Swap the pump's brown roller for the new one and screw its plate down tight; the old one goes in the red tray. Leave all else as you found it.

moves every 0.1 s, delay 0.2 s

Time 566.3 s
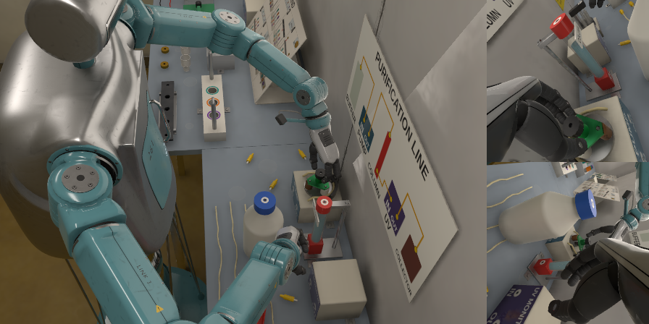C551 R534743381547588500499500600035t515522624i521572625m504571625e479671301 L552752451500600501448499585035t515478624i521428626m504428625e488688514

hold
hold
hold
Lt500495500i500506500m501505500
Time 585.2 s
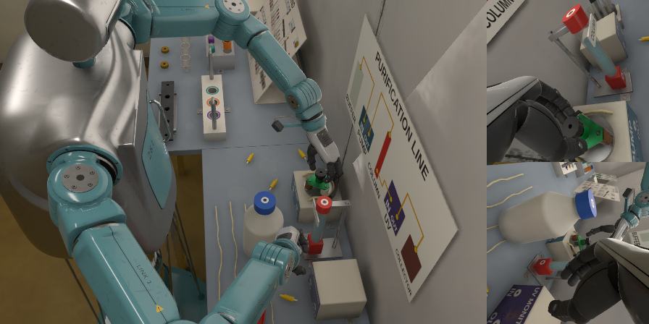C551 R534743381547588500499500600035t515522624i521572625m504571625e479671301 L552752451500600501432499573036t515479624i521428625m504428625e490678517

L500500499499528500500
L499500499499516500500
hold
hold
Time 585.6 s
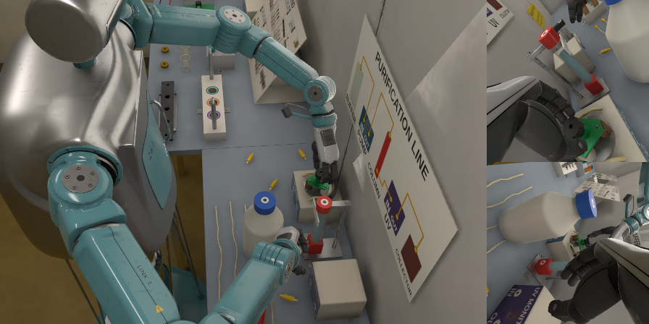C551 R534744381547588500499500600035t515522624i521572625m504571625e479671301 L553752451500600500472500596036t515479624i521428625m504428625e491684512

Lt500497500i500501500m500502500
Lt500494500i500504500m500505500
L500500501500499500500
Lt500495500i500504500m500505500
L500500500500499500500t500495500i500504500m500505500
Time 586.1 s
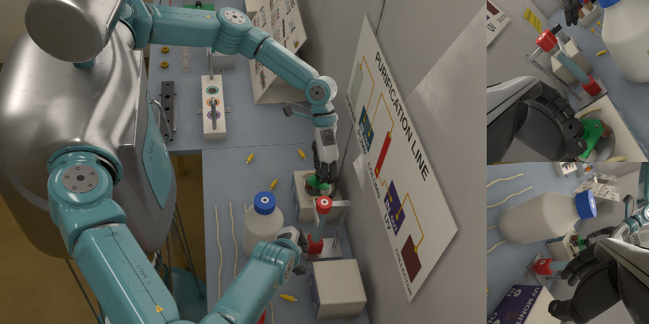C551 R534743381547588500499500600035t515522624i521572625m504571625e479671301 L552752451500600500473500596032t515476624i521429625m504430625e491684511

L500500500501497500500i500499500m500502500
L501500500501485500500t500497499i500501500m500501499
L500500500500473500500t501491497i500505499m500502498
L499500500500467500500t502485496i499510498m500505498e494493516
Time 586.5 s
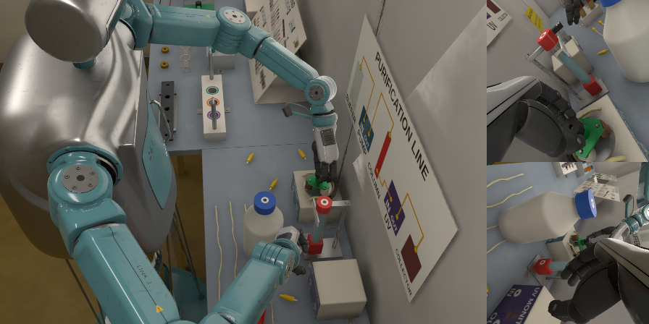C551 R534743381547588500499500600035t515522624i521572625m504571625e479671301 L552752451500600500472500596024t515473625i521432625m504434626e491684512

L499500499500466500500t502485495
L499500499499466500500t502486496i499511497m501506498
L500500499499466500500
L500500499500462500500t503486496
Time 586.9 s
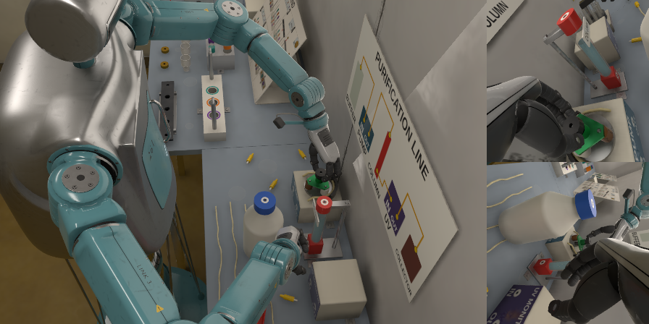C551 R534743381547588500499500600035t515522624i521572625m504571625e479671301 L552752451500600502434499575022t514471624i521432625m504434625e489681517

L500500499500453500500
L501500499500446500500
L501500499500442500500
L501500499500441500500e510515455
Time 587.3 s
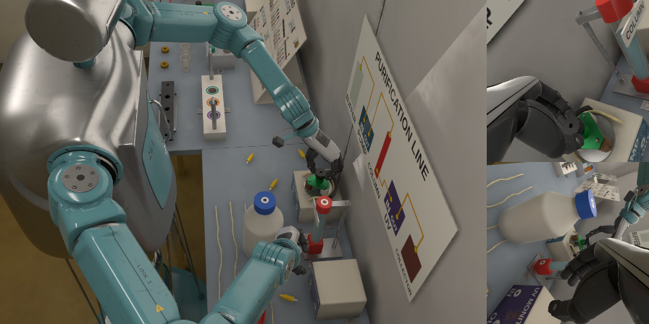C551 R534744381547588500499500600035t515522624i521572625m504571625e479671301 L552752451499600501407499538022t514471624i521433625m504435625e488685516

L502500499501442500500
L502500500501442500500t504484496i500509498m500505499
L501500500501442500500
L501500500501450500500e506495446
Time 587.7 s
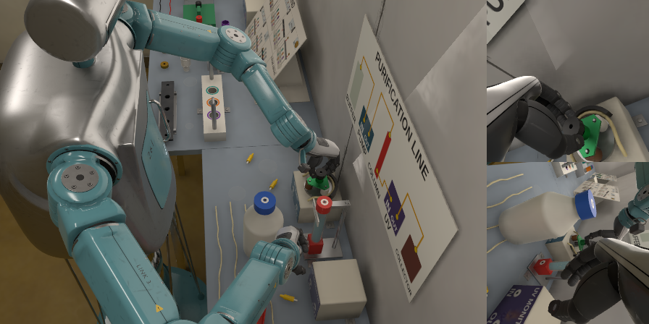C551 R534743381547588500499500600035t515522624i521572625m504571625e479671301 L553752451499600499409499459022t514472624i521434625m504435625e491692499

L500500500501471501500
hold
Lt506483495
hold
